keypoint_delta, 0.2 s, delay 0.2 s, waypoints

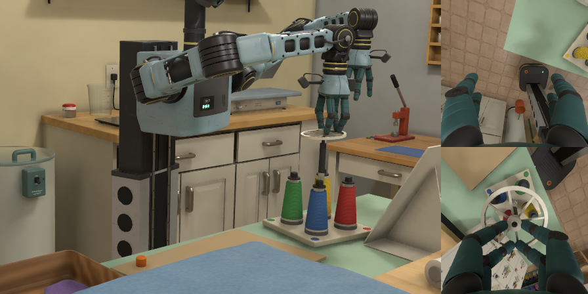R 284 257 1645, 0 100 0, -20 0 98, 18, tips 19 -17 130, 19 17 131, -19 9 129, -19 -7 127. L 418 209 2010, 0 100 0, -49 0 -87, 112, tips 19 66 131, 19 -66 131, -19 -66 131, -19 66 131. Base. Camera 524, 1 19 98, 100 -3 0

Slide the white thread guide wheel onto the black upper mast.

R500519500498499515503499487t500508497i501489496m500497499 L500500499500500501500500501 B500501500
